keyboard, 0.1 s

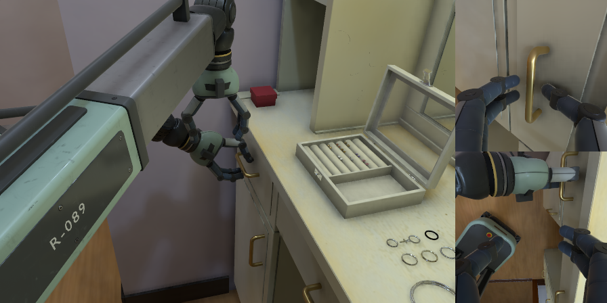R -22 398 681, 0 100 0, 97 0 23, 74, tips 0 -46 146, 12 45 147, -12 45 147. L 40 551 785, 79 59 19, 57 -81 14, 28, tips 0 22 145, 12 -23 147, -12 -23 147. Camera 1287, 0 54 84, 100 0 0

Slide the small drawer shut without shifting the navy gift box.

L> a4 r3 s2 z3
